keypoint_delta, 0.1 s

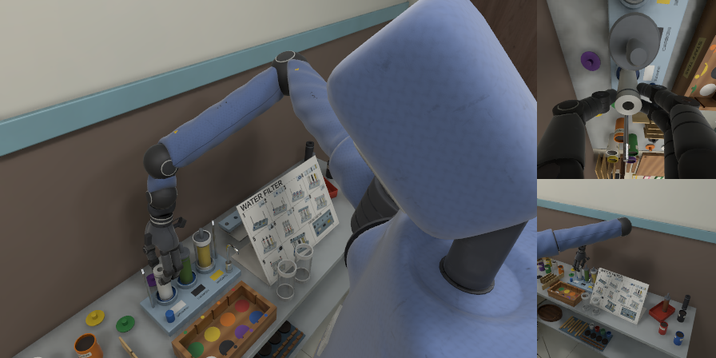R -305 828 677, -13 98 -16, 76 0 -65, 29, tips 0 -25 176, 15 25 177, -15 27 178. Base. Camera 1822, 1 58 81, 100 -2 0

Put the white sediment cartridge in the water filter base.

R500499500510500491489500509t500502499i500497500m500497500 B500500500
